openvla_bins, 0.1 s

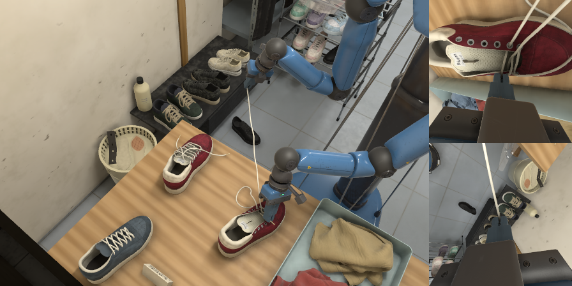R 132 -232 1468, -36 41 84, -93 -7 -36, 3. L 179 242 1225, -18 87 46, 84 -11 53, 3. Base. Camera 2039, 2 -59 -81

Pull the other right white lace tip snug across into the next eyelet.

128 128 128 128 128 128 0 139 130 119 120 124 122 0 128 128 128
